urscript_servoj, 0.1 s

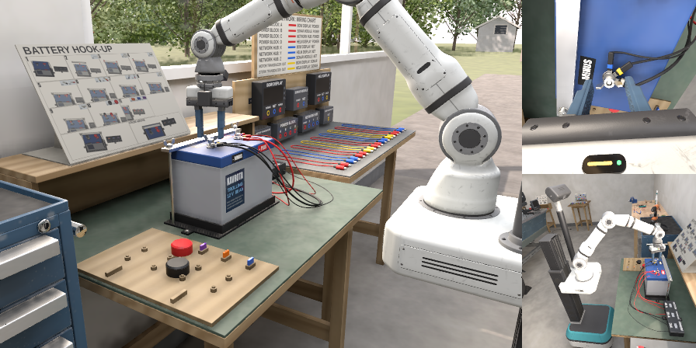R joints -10 35 82 0 63 82, 661 102 244, 0 0 -100, -95 -31 0, 45. Torso joints 467. Base. Camera -48 1008 487, 50 -82 -30, -85 -52 1
servoj([-0.1679, 0.6173, 1.4241, 0.0016, 1.0978, 1.4275])
rq_move(151)
set_torso([0.467])
set_base([0.000, 0.000, 0.0000])

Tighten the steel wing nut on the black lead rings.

servoj([-0.1414, 0.6065, 1.4432, 0.0015, 1.0891, 1.4009])
